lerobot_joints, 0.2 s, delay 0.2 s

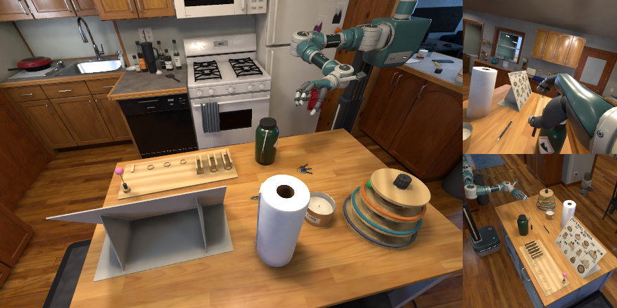R joints 88 98 -98 107 4 -77 121, 448 -665 298, 48 -57 -67, -3 -77 63, 60, tips 15 10 124, 24 85 125, 7 84 125, -10 40 66, -22 39 59. Torso joints 816. Base. Camera 1083 -1058 667, -76 13 -64, 20 98 -4
{"j1.pos": 87.7, "j2.pos": 97.9, "j3.pos": -97.9, "j4.pos": 107.1, "j5.pos": 4.1, "j6.pos": -76.8, "j7.pos": 121.0, "grip.pos": 62, "thumb_x.pos": 14.7, "thumb_y.pos": 9.5, "thumb_z.pos": 124.4, "index_x.pos": 24.2, "index_y.pos": 84.6, "index_z.pos": 125.4, "middle_x.pos": 6.7, "middle_y.pos": 84.3, "middle_z.pos": 125.4, "ring_x.pos": -9.8, "ring_y.pos": 39.8, "ring_z.pos": 66.1, "little_x.pos": -21.6, "little_y.pos": 39.2, "little_z.pos": 59.3, "t1.pos": 816.3, "forward.pos": 0.0, "left.pos": 0.0, "turn_left.pos": 0.0}

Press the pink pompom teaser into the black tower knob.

{"j1.pos": 87.7, "j2.pos": 97.8, "j3.pos": -97.9, "j4.pos": 107.0, "j5.pos": 4.1, "j6.pos": -76.8, "j7.pos": 121.0, "grip.pos": 63, "thumb_x.pos": 14.8, "thumb_y.pos": 9.2, "thumb_z.pos": 124.4, "index_x.pos": 24.2, "index_y.pos": 84.8, "index_z.pos": 125.4, "middle_x.pos": 6.7, "middle_y.pos": 84.4, "middle_z.pos": 125.4, "ring_x.pos": -9.8, "ring_y.pos": 39.8, "ring_z.pos": 66.1, "little_x.pos": -21.5, "little_y.pos": 39.2, "little_z.pos": 59.3, "t1.pos": 816.3, "forward.pos": -61.9, "left.pos": 4.7, "turn_left.pos": 0.0}
